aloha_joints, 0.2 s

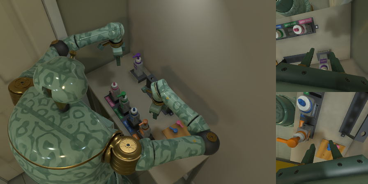R joints 77 49 -80 122 -139 113 118, 390 -191 991, 1 1 -100, 99 11 1, 43. L joints 81 25 -68 78 121 -130 -131, 545 151 1042, -1 0 -100, 74 68 -1, 48. Torso joints 375. Base. Camera -161 -427 2025, 48 31 -82, 53 -85 -1
[1.416, 0.432, -1.181, 1.370, 2.116, -2.265, -2.289, 0.44, 1.346, 0.852, -1.392, 2.126, -2.431, 1.972, 2.062, 0.39, 0.375, 0.000, 0.000, 0.000]

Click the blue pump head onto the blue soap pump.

[1.455, 0.371, -1.157, 1.149, 2.058, -2.241, -2.300, 0.44, 1.270, 0.938, -1.411, 2.063, -2.449, 1.859, 1.972, 0.39, 0.375, 0.000, 0.000, 0.000]
